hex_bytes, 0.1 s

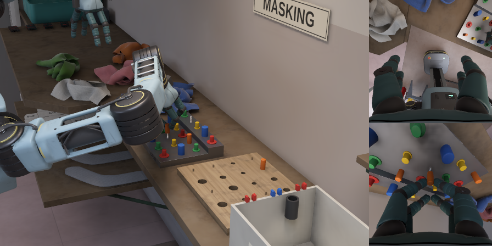R -40 596 1395, 24 90 37, -84 0 55, 8, tips 19 -12 131, 19 12 131, -19 8 129, -19 -8 129. L -279 396 1555, 0 100 0, 67 0 -74, 112, tips 19 66 131, 19 -66 131, -19 -66 131, -19 66 131. Base. Camera 667, 0 40 92, 100 0 0

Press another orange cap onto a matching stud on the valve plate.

81A7F982D800800800FFF800800800800800800800800800800800800800800800800800800000800800800800800800800800800800800800800800800
